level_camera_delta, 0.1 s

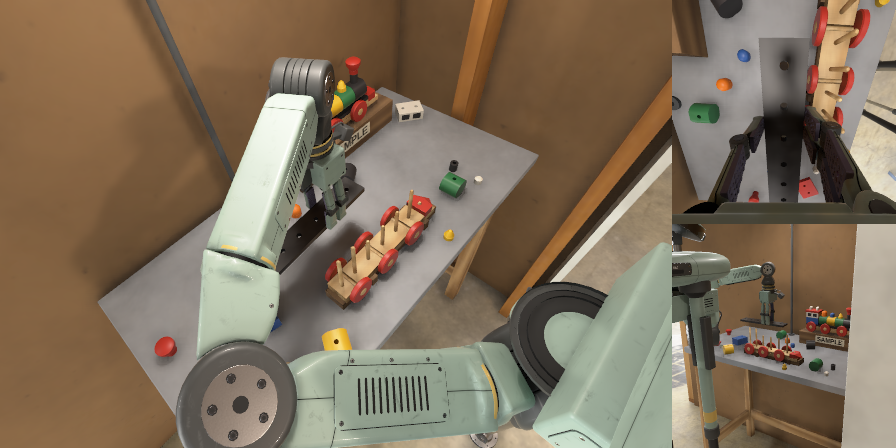R -67 506 409, -1 100 0, 76 1 -65, 49. Base. Camera 667, -7 81 59, 100 9 0

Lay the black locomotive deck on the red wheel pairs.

R562486505500503500489 B500500500
